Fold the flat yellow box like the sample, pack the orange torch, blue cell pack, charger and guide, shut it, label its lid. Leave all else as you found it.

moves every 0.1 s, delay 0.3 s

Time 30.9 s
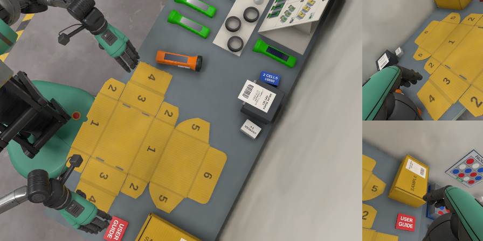C580 R435774237500600500575501434096t515488623i521606624m504606625r487607622l472604602e337737222 L446788353500600499426500567096t515512623i521394624m504394625r487393622l472396602e373789408

hold
B497502505
B491508517
B482515535
B473522550
B467526560
B464528564
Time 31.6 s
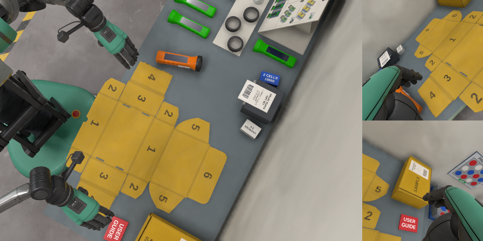C580 R440775248499600501579501438096t515488623i521606624m504606625r487607622l472604602e341737226 L444788365500600500422500563096t515512623i521394624m504394625r487393622l472396602e369789414

B466527562
B471523553
B479517539
R501501496 B489509522
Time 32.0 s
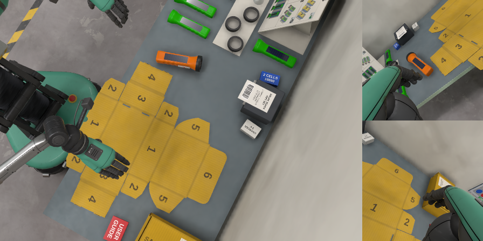C580 R448774288499600500588500453096t515488623i521606624m504606625r487607622l472604602e355737247 L432788404500600499412501548096t515512623i521394624m504394625r487393622l472396602e350789437

hold
hold
hold
hold
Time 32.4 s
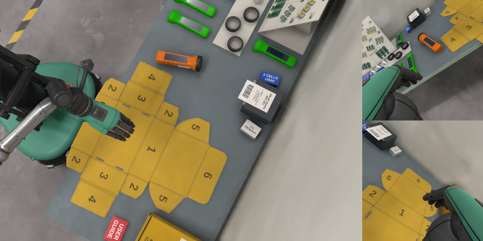C580 R449773300500600499591500458096t515488623i521606624m504606625r487607622l472604602e359737257 L426788415500600499410501543096t515512623i521394624m504394625r487393622l472396602e341790446

hold
hold
hold
hold
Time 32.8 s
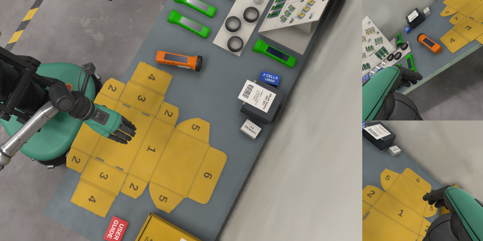C580 R449774299499600500591500458096t515488623i521606624m504606625r487607622l472604602e359737257 L427788414500600499410500543096t515512623i521394624m504394625r487393622l472396602e341789445

hold
hold
R500500501 L500501501
R500505500e501500498 L501505501e500503502
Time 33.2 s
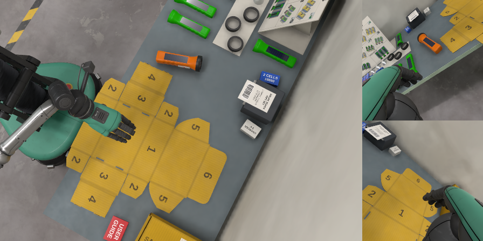C580 R449774299499600500591501458096t515488623i521606624m504606625r487607622l472604602e359737257 L427788414500600499410500543096t515512623i521394624m504394625r487393622l472396602e341789445

R500514500e502504496 L501514500500500501500e500509503
R500523499e503511494 L501525499501500502500e501517502
R501528499e504517494 L502533499501500503500e499522500
R501529499500500501500e504519494 L502536499501500503500e499522499
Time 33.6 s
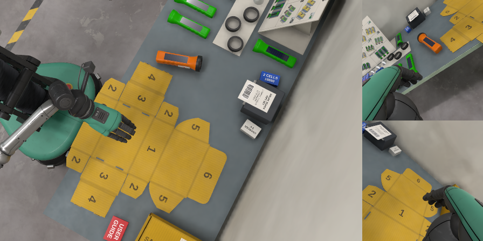C580 R449777299499600500591501458096t515488623i521606624m504606625r487607622l472604602e360737256 L427791414500600499410500543096t515512623i521394624m504394625r487393622l472396602e341791446

R500527500e505520495 L502535500501500503500e499522499
R500522501e505519495 L501530500501500502500e501522499
R500521501e505520494 L501529500501500502500e503522499
R500521500e505521494 L501530499502500503500e503522500
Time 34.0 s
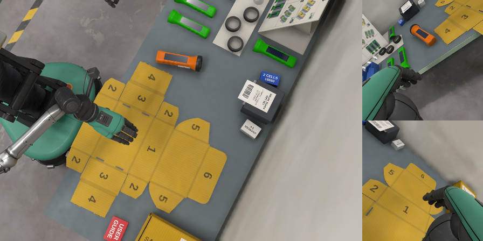C580 R449788299499600500590501457096t515488623i521606624m504606625r487607622l472604602e361745254 L428805414495600501410496543096t515512623i521394624m504394625r487393622l472396602e340799446

R500522500e504521493 L501533499502500503500e502521500
R499519500e505519493 L501530499502500503500e503521500
R499513500500500499500e505516493 L501523500501500502500e505522500
R499504500 L500512500e505514500
